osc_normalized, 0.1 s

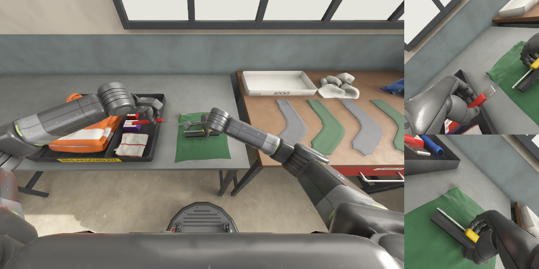R 490 -16 20, 0 0 -100, 99 17 0, 38, tips 16 19 124, 21 73 125, 4 71 125, -13 69 121, -27 68 109. L 483 207 118, 0 -1 -100, -99 10 -1, 12, tips 16 -31 124, 22 -58 126, 5 -58 125, -12 -53 122, -28 -54 109. Base. Head 0 52. Camera 91 2 560, 57 0 -82, 0 -100 0

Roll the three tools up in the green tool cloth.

[0.000, 0.000, 0.000, 0.000, 0.000, 0.000, 0.16, 0.000, -0.006, -0.002, 0.000, 0.011, 0.000, 0.004, 0.008, 0.000, 0.000, 0.009, 0.001, 0.000, 0.006, 0.000, 0.000, 0.000, 0.000, 0.000, 0.000, 0.000, 0.99, 0.000, 0.000, 0.000, 0.000, 0.000, 0.000, 0.000, 0.000, 0.000, 0.000, 0.000, 0.000, 0.000, 0.000, 0.000, 0.000, 0.000, 0.000, 0.000, 0.000]
